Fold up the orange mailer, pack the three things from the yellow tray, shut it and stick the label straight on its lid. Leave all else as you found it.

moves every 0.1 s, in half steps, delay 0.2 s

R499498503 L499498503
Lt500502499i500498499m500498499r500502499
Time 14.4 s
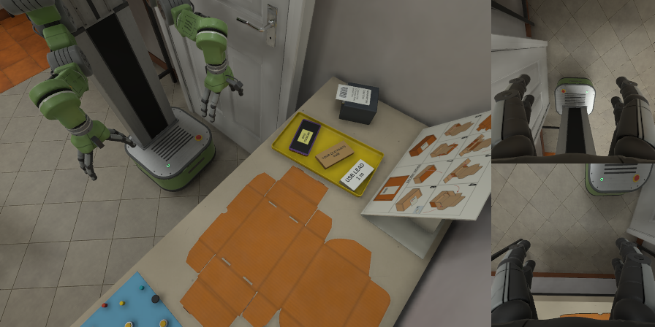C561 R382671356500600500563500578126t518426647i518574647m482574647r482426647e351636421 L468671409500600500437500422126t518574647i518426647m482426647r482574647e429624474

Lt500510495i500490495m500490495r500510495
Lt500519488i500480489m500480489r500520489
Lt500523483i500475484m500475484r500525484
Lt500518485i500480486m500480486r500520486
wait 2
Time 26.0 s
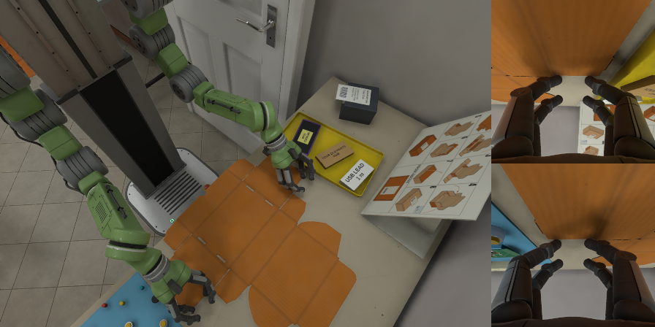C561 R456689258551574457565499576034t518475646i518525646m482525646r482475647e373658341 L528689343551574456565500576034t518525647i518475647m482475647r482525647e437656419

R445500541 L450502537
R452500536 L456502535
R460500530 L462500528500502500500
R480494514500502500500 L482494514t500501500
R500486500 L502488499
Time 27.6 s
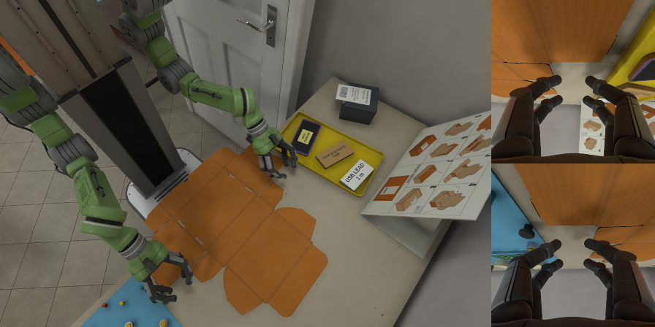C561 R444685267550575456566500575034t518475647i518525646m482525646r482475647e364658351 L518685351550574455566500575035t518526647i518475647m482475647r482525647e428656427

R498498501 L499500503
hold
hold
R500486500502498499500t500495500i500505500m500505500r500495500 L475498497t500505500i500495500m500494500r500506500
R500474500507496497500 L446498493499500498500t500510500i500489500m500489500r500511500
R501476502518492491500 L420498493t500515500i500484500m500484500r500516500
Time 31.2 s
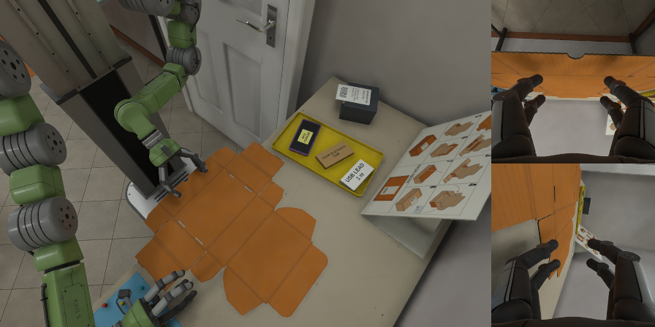C561 R451679266575519564505403523044t518470647i518530646m482530647r482470647e382635293 L443686341556567451566500575093t518555647i518445647m482445647r482555647e434653444

L504530500
Re501506502 L501528504
L500526504
R501498504 L501520502
R505498509 L500510500
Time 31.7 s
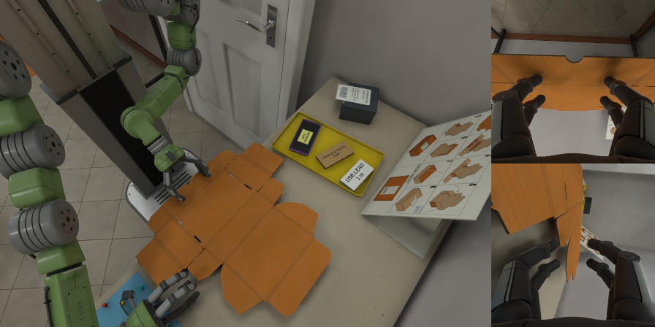C561 R452681266575519564505403523044t518470647i518530646m482530647r482470647e383635291 L444693341556567451566500575094t518555647i518445647m482445647r482555647e434655445

R519498521
R540498536
R553498548
R557498553
R555498552
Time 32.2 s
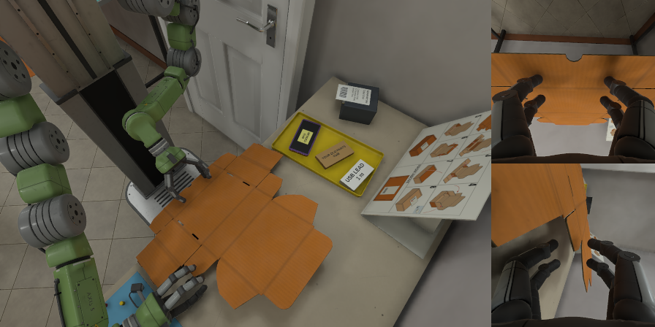C561 R461681274574519564505403523044t518470647i518530646m482530647r482470647e385639298 L444694341556567451566500575094t518555647i518445647m482445647r482555647e434655445

R552498546 Li500500499
R539498534 L499494503
R518498519 L499486503
R505498507 L504478499
R500500504 L513470489
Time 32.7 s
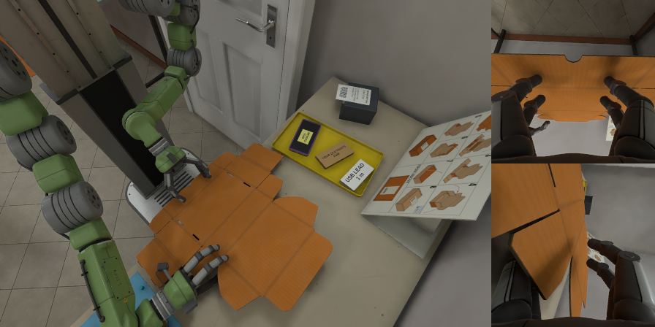C561 R471680282575519564505403523044t518470647i518530646m482530647r482470647e389643306 L444693341556567451566500575094t518555647i518445646m482445647r482555647e434655445

L525466477i500500501
L538466466
L550472457
L558482450
L562488446
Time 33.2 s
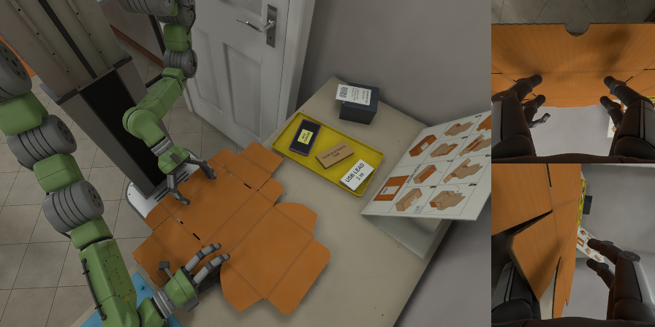C561 R471681282575519564505403523044t518470647i518530646m482530647r482470647e389643306 L453685334556567451566500575094t518555647i518445647m482445647r482555647e430655440

L562492446
L553498456
R497498503496498495500r500501499 L536506471
R496496506487496490500 L519514484
R494496511481496484500 L510518492
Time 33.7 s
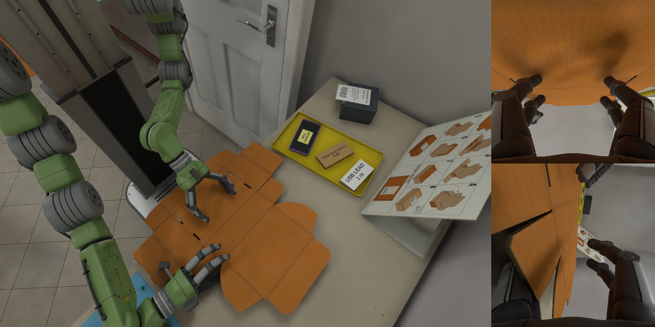C561 R471681282574518564502403525044t518470647i518530646m482530647r482470646e389644306 L468685320556567451566500575094t518555647i518445647m482445647r482555647e428656427

R492498512474494478500r500500501 L507522497
R490500513473494476500t500502500r500501500 L507526497
R492500512477494479500t500505499i500495499m500495499r500506499 L507526497i500501500
R495500508480494482500t500510498i500488498m500488498r500514497
R496498506487496488500t500517496i500481495m500481495r500522495 L503516501
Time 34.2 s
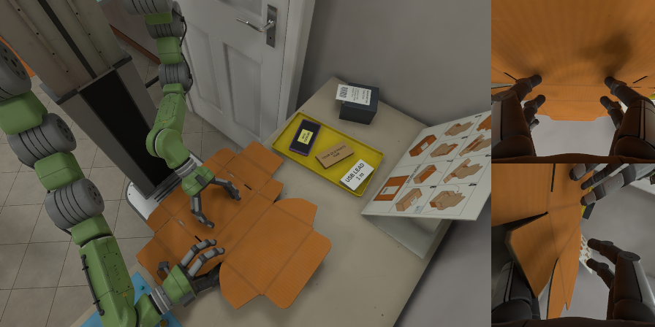C561 R469681285575518564484411544047t518466647i518529646m482529646r482467647e386647309 L470688318555567450566500575096t518556647i518444646m482445647r482555647e428657425

Rt500517495i500482494m500482494r500522494 Li500502501
R500494504497500499500t500512497i500490497m500490497r500514497 L501512504t501498500
R501494502t500507499i500499501m500499501r500503500
Rt500503500i500505503m500505503r500495502
Rt500502500 Lt501498500i500503501
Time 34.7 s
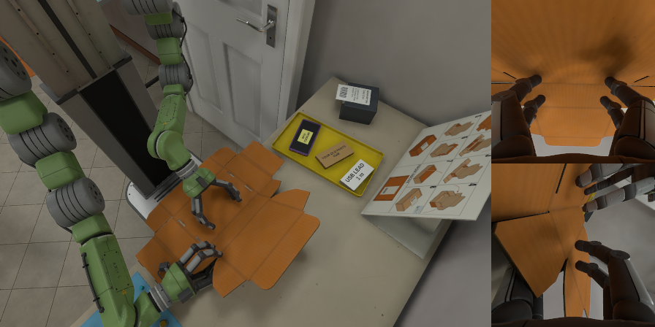C561 R469681285575518564479415549018t518478645i518511642m482511642r482484644e386648310 L470688318556567450566500575096t518556646i518444646m482445647r482555647e428657425

Rt500502499i500500499m500500499r500500499
Rt500502499i500497498m500497498r500504499 Lt501497500
Rt500501499i500498498m500498498r500503499
Rt500501499i500500499m500500499r500502499
Rt500500499i500502500m500502500r500501499 Li500504501
Rt500497499i500507501m500507501r500496499
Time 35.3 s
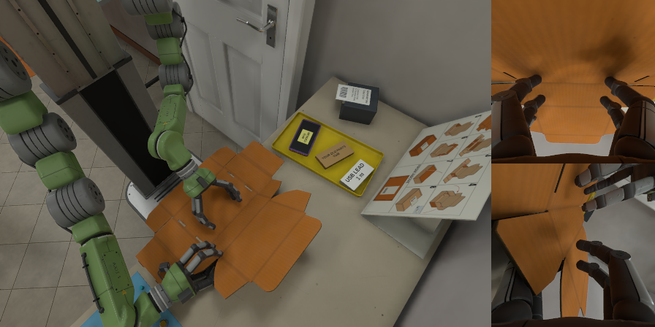C561 R469681285575518564479415549023t518474646i518512642m482512642r482481644e386648310 L470689318555567450566500575096t518556646i518444646m482445647r482555647e428657425

Rt500489500i500518503m500518503r500486501 Lt501497501
Rt500482500i500523504m500523504r500479501
Rt500482500i500520503m500520503r500479501 Lt501496501i500505502
Rt500486500i500513502m500513502r500484500
Li500505501
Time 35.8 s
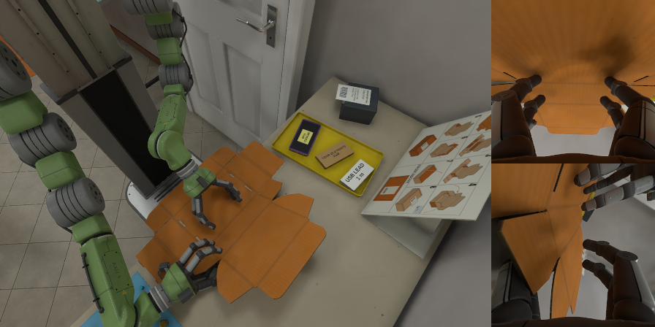C561 R469681285575518564479415549055t518460646i518530645m482530645r482462646e386648310 L470689318556567450566500575096t518556647i518444646m482445647r482555647e428657425

Rt500498500i500498500m500498500r500497500 Li500505501
Rt500514500i500482497m500482497r500520499 Li500506500
Rt500528497i500465490m500465490r500540493
Rt500537492i500456482m500456482r500553484
Rt500521495i500475490m500475490r500534490
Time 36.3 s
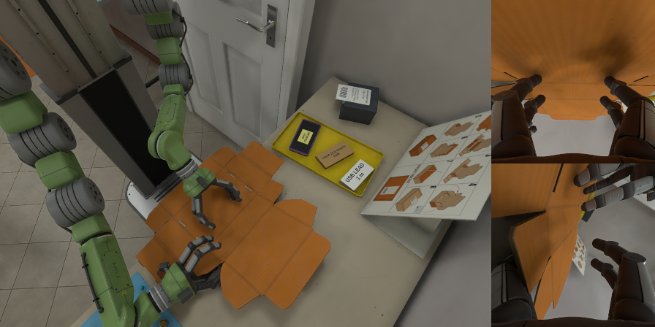C561 R469681285575518564479415549056t518457646i518529645m482529645r482457646e386648310 L470689318556567450567500575095t518555647i518444647m482445647r482555647e428657425

Rt500516496i500487498m500487498r500517496 Li500506501
R500494504497498499500t500505501i500506509m500501506r500498505
R497490510488494496500t500502501i500511509m500504506r500493505 Lt501496500
R497488514476492494500t500500501i500513507m500507505r500491504
R495488519470490495500t500499500i500510504m500509504r500493502
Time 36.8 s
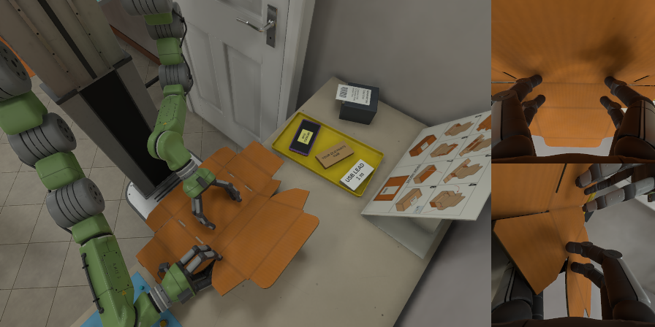C561 R468681286574520565477418552009t518477645i518502640m482504641r482485644e386648310 L470689318556567450566500575095t518556647i518445646m482445647r482555647e428657425

R494488522467488493500i500508503m500508503r500495501
R492490518469486491500t500501499i500506502m500507502r500497500
R491494514468484489500t500501500i500505502m500505502r500499500
R489500511469482486500i500504501m500504501 Lt501496501
R486506508471480486500t500502500i500503501m500503501 Li500503501
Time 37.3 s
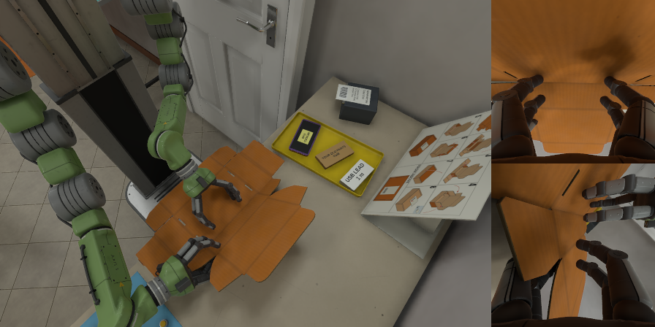C561 R467679289569532565466435568027t518471646i518514645m482514645r482474646e384650315 L470689318555567450567500575093t519555646i518446647m482445647r482555647e428657425

R483510507471480486500t500501500r500503500
R481510507471480486500i500502500m500502500
R481510507471480486500r500505499
R480508508471480486500 Li500502500
R480510510471480486500 Li500502501
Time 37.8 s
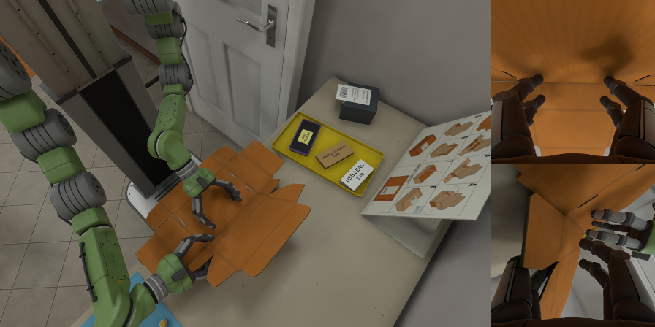C561 R463681291563541566446461575030t518472647i518517646m482517646r482467648e384650315 L470688318556567450566500575092t519554647i518446647m482445647r482555647e428657425

R478510511471480486500t500498500i500512501m500512501r500505499 Lt500497500
R479510512473480485500t500492500i500518501m500518501r500499499
R479512512473480485500t500488500i500520501m500521501r500495499 Lt500498500i500501501
R483516511475484486500i500514500m500514500r500496498
R488520509481490490500
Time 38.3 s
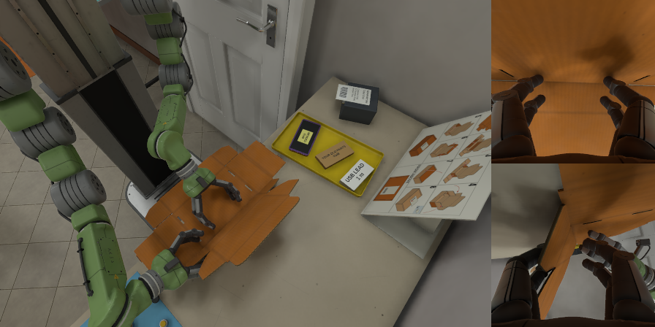C561 R457684293557550565430489570046t518467647i518530647m482529647r482462647e382653319 L470689318555567450566500575091t518554647i518446647m482445647r482555647e428657425

R492522507489494494500 Li500501500
R497518503494498496500 Lt501499500i500500501
R498512501497500497500r500507500 Li500499500
Rr500509500 Lt501500500
Rr500509500
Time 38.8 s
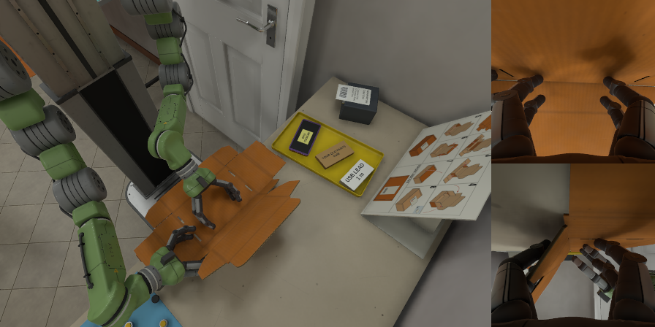C561 R455688294557553563425503566065t518460647i518541647m482540647r482454646e381655321 L470689318555567450567501575091t518554647i518446647m482445647r482555647e428657425

Ri500499500r500510500
R497506503r500511500 Lt501501500
Rr500511500 L501514502
Ri500498500r500512500 L501516502t501502500i500499500
R497502503r500513500 L501520504
R497498503i500498501r500513500 L501522504
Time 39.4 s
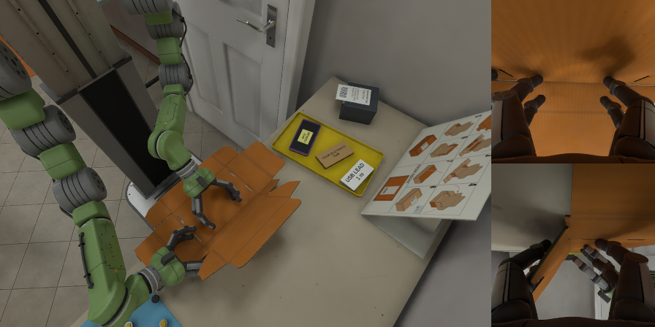C561 R455688294558553563425503566065t518460647i518541646m482540647r482456646e381655321 L470689318556567450566500575092t519554646i518446647m482445647r482555647e428657425

R494494507497500499500r500514500 Li500498500
R491494510498504501500 Lt501502501
R490498513500506500500i500501500r500513499
R490504513499506498500r500513499 Li500497501
R491510510r500514499
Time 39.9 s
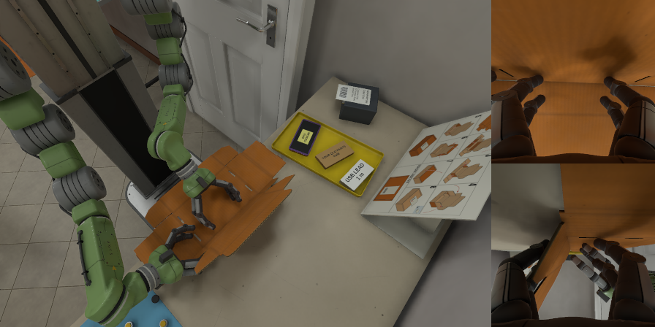C561 R454687295559553561427503568064t518460647i518539647m482540647r482458647e379656324 L470689318556567450566500575092t518554647i518446646m482445647r482555647e428657425

R494512507 Li500496501
R497512503
Rr500514498 Lt501503500
Li500495500
Ri500499500
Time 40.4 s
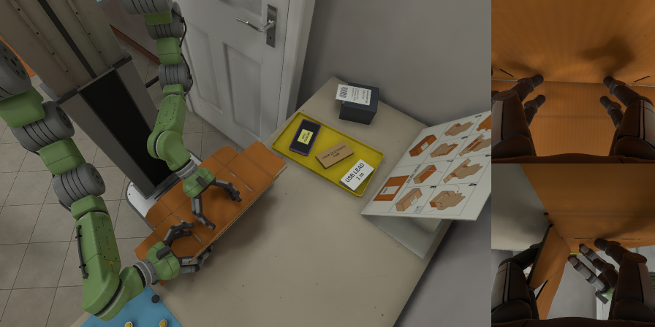C561 R453688296561553559429504570065t518460647i518541647m482540647r482459647e377657325 L470689318556566450566501575092t518554647i518446647m482445647r482555647e428657425

hold
Li500496500
Rr500512498 L497510510502502499500t501495500i500504500m500505500r500495500
L489492521502506499500t500489500i500510500m500510500r500490500
L470480538499508498500m500511500r500489500
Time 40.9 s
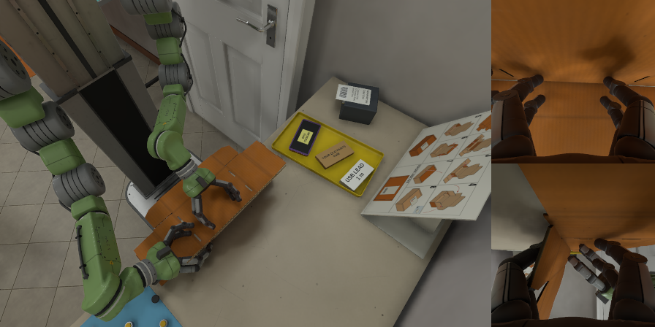C561 R453688296561553559429504570065t518460647i518541647m482540647r482461647e378657325 L470689318556566450566501575092t518554647i518446647m482445647r482555647e428657426

Ri500497500 L449472550493506494500t500492500i500511500m500511500r500489500
Rr500509499 L435482558492504490500t500496500i500504500m500504500r500496500
Ri500496500 L427498561489502489500t500497500i500504500m500504500r500496500
Ri500495500 L433506554490500491500t500499500i500512499m500512499r500488499
Rr500508499 L446506543493498492500t500483496i500533492m500533492r500467492
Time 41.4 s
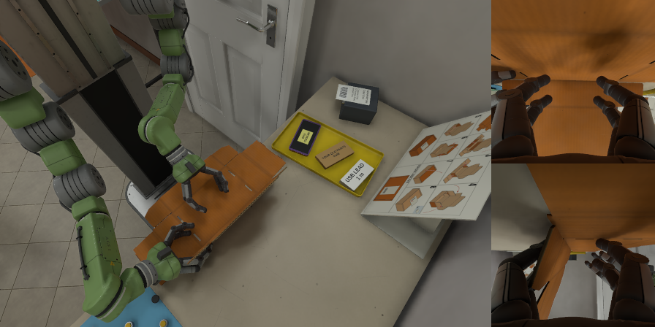C561 R453688296560553560428503570067t518460647i518543646m482540647r482462646e378657325 L458684330556562445570500571069t518542647i518458647m482458647r482542647e430656442

Ri500494500 L465504526495500493500t500494499i500507499m500507499r500493499
L485502512497500497500t500502500i500491501m500491501r500509501
Ri500493501r500507500
Ri500492501 L498500501
Lm500495500r500505500
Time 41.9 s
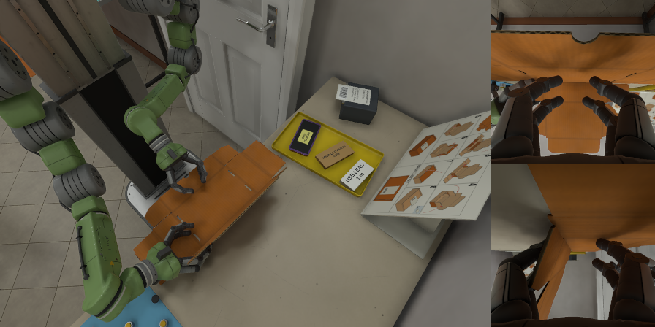C561 R453688296560553560428503570067t518460647i518543646m482540647r482462646e378657325 L448685338560556442570500572058t518538647i518465646m482465647r482535647e434655447

Ri500492500r500507499
R501508502i500491500 B498500500
R504508499r500507499 B496500500
R506508498i500490500 B494500500
R509506495 B493500500
